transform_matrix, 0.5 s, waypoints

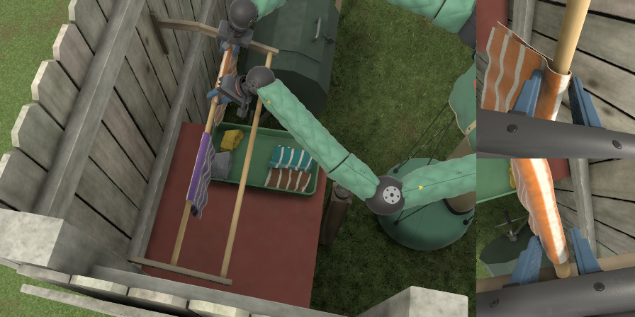R 967 -364 559, 30 -13 -95, 86 -39 33, 36. L 1048 -185 559, 69 -31 -66, 60 -26 75, 34. Base. Camera 1044 626 1820, -2 -42 -91, -97 21 -8
right matrix: 0.410 0.862 0.296 0.967 0.912 -0.388 -0.134 -0.364 -0.001 0.325 -0.946 0.559; gripper: 0.036
left matrix: 0.401 0.602 0.690 1.048 0.916 -0.261 -0.305 -0.185 -0.004 0.755 -0.656 0.559; gripper: 0.034
base: 0.000 0.000 0.000

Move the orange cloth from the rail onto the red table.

right matrix: 0.410 0.862 0.297 0.967 0.912 -0.388 -0.134 -0.363 0.000 0.326 -0.945 0.559; gripper: 0.030
left matrix: 0.401 0.603 0.690 1.048 0.916 -0.261 -0.304 -0.185 -0.003 0.754 -0.657 0.559; gripper: 0.028
